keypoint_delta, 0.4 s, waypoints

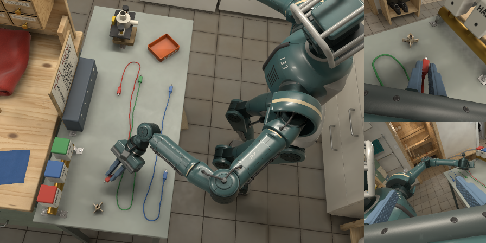R 291 794 839, -17 17 -97, -96 17 20, 110. L -134 1158 328, -58 61 -53, -67 1 74, 13. Base. Camera 2098, 9 90 42, 100 -9 0

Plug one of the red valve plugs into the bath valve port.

R500500500 L491437427478502556448502567
